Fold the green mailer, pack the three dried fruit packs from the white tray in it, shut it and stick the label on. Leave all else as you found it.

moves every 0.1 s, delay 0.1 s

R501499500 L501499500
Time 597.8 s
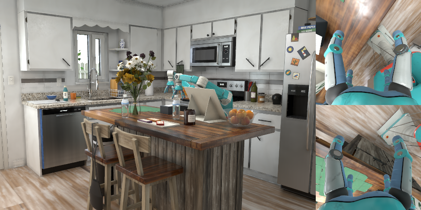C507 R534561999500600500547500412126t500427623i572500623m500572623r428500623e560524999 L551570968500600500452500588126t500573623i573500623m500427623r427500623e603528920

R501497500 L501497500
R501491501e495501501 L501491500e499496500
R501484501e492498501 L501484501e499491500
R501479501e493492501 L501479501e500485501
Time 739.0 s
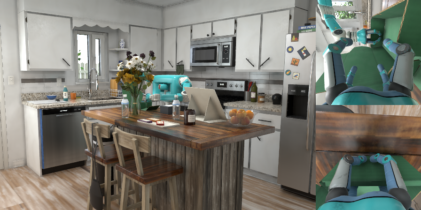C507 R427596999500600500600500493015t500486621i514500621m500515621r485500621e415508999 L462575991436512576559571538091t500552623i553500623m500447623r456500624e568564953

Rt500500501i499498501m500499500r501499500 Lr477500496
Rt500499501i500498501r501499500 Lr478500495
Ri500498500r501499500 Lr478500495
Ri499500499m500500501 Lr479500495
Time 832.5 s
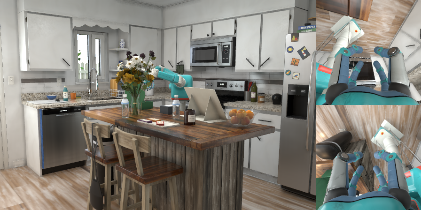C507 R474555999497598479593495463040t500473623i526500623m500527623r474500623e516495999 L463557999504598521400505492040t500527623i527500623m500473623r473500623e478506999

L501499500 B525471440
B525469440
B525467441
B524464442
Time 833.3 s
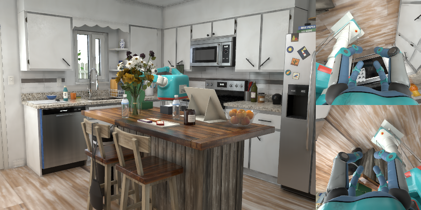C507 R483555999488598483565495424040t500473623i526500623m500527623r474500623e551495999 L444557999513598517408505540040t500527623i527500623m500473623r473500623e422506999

B517453462
B514451467
B512449475
B510447482
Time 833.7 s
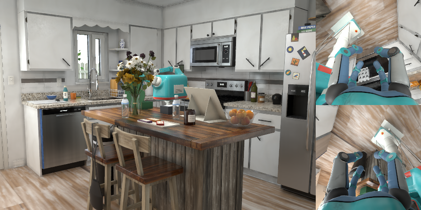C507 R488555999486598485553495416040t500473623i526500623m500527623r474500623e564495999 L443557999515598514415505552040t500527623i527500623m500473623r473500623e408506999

B508445488
B505444495
L501498498 B502443503
B499442511
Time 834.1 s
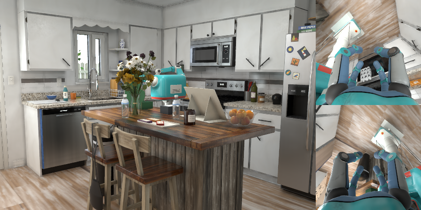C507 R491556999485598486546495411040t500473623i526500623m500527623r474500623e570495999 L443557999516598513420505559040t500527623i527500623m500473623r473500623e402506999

hold
hold
hold
hold
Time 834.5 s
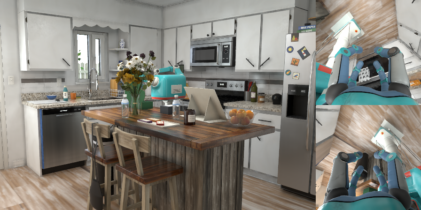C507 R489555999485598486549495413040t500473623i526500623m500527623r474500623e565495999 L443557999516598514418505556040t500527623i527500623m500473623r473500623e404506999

hold
hold
hold
hold
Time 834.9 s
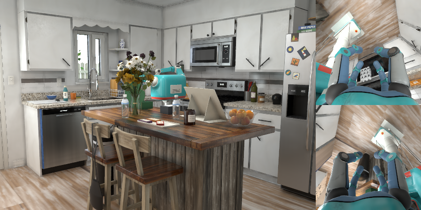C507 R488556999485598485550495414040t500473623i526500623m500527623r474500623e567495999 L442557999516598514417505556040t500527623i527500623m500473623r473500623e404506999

hold
hold
B503500500
B513500507
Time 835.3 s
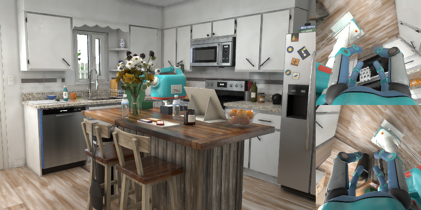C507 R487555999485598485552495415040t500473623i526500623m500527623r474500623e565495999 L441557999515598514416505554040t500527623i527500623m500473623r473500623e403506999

B525499503
B535499497
B539501518
B533501517
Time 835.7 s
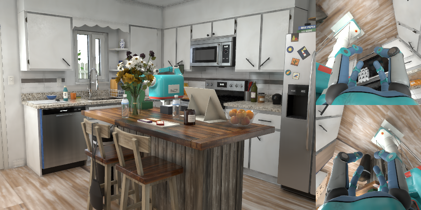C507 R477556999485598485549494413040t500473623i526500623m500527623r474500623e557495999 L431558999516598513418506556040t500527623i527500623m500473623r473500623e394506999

B519502512
B508502509
B507503507
B511503513
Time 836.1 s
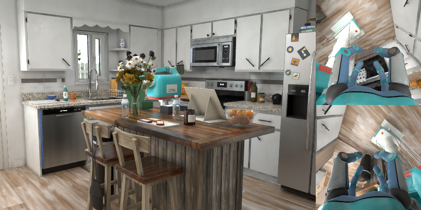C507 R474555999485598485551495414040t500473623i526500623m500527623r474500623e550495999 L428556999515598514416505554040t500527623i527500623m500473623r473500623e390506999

B516503520
B521503527
R501499499 L501498499 B526504532
B531506533
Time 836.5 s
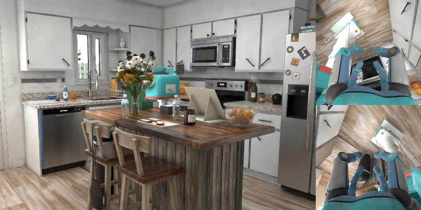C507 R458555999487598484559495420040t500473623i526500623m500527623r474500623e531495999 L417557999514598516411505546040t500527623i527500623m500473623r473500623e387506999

L498500499 B536507534
R497500501 B540508538
B545509541
B549510541
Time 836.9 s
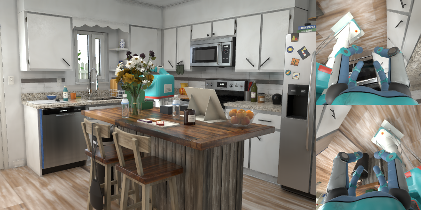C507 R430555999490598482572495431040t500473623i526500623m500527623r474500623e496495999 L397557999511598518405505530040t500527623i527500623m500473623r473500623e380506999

L499499500 B552512545
B556513550
B560515553
B563517556
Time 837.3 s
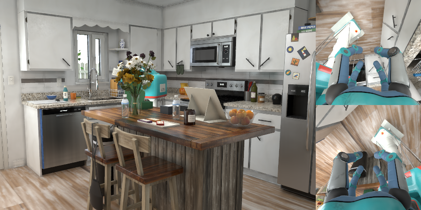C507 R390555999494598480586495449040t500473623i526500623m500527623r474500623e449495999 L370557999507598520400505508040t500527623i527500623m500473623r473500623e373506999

B566518559
R500498499 L500499499 B568520561
B570522562
B570523563
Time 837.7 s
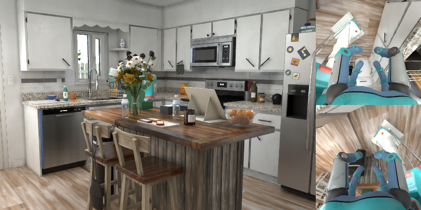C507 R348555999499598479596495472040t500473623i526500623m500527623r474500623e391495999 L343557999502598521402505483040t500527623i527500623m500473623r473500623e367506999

R500499499 L500499499 B569524563
R501499499 B569526561
B568528559
B566530558
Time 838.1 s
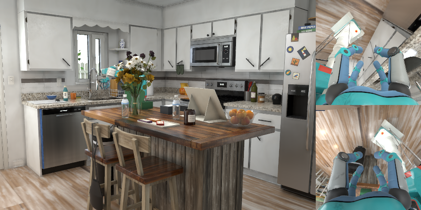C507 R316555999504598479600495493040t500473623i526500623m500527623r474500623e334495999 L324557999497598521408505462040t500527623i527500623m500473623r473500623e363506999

B564532558
B562533554
B559535550
B556537547
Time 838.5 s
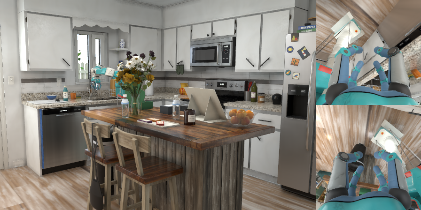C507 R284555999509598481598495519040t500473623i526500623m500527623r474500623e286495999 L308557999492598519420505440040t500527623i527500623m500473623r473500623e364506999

B552538542
B548540537
B544542532
B539543527
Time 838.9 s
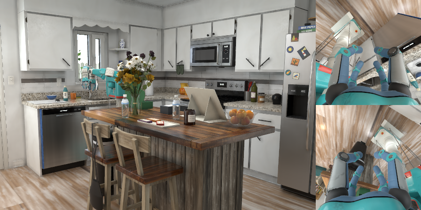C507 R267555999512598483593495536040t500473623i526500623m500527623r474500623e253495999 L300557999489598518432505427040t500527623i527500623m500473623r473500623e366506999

B534544521
B528545516
B523547509
B517548502
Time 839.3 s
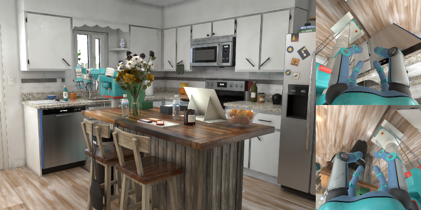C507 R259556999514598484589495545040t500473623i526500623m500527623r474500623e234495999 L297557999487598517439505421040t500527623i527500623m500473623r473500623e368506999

R502498502 B512549495
B507550489
hold
L501498502
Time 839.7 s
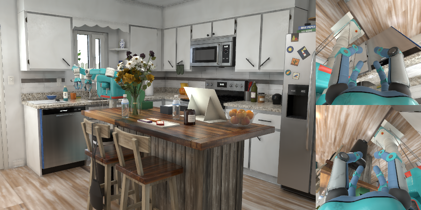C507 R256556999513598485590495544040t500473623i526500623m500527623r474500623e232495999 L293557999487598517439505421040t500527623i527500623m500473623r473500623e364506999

hold
hold
hold
hold
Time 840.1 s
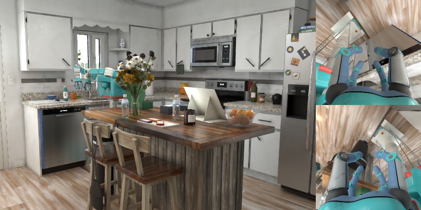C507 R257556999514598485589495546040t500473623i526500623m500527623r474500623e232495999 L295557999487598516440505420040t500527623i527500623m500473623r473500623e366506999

hold
hold
hold
L501499500
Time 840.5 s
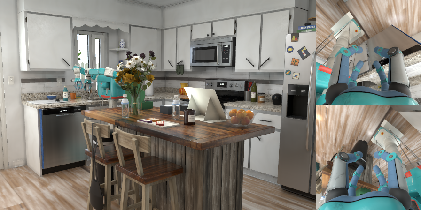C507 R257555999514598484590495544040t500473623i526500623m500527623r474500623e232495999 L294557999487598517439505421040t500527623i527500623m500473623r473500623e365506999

B500500501
B504500502
B509500502
B515500500
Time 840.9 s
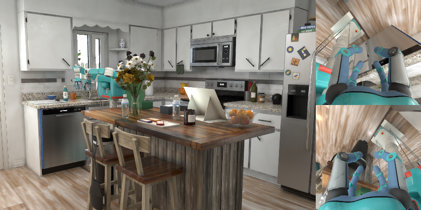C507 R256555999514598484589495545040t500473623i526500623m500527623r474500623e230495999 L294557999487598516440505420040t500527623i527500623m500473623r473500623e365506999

B522500495
B528500495
B534500494
B540500493
